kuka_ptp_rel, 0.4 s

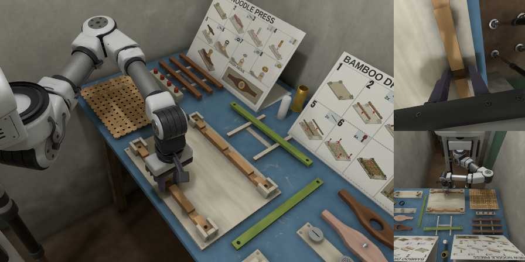R joints -44 98 87 143 83 85 -9, 501 -137 33, 0 1 -100, -100 0 0, 36. Torso joints 569. Base. Camera 217 -552 739, 47 53 -71, 79 -61 7

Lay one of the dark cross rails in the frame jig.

PTP_REL {A1 -6.02, A2 1.56, A3 -7.12, A4 -2.67, A5 -6.64, A6 3.60, A7 7.88}
GRIP(33.4)
